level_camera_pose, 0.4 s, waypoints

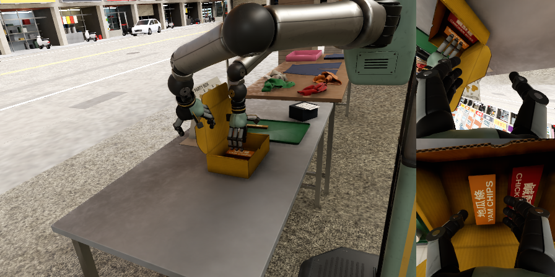R 91 541 1189, 0 100 -1, -47 -1 -88, 66, tips 0 -43 145, 23 41 147, 0 41 147, -23 41 147. L -81 374 1001, 7 81 58, -94 25 -23, 90, tips 0 55 145, 23 -53 147, 0 -53 147, -23 -53 147. Base. Camera 614, -4 39 92, 100 9 0
R523635547500600499453499412066t500500500i500500500m500500500r500500500 L480593500507581558406525477090t500500500i500500500m500500500r500500500 B500500500

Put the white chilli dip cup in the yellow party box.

R528619556500600500463500407077t500494500i500506500m500506500r500506500 L480593500507581558406525477091
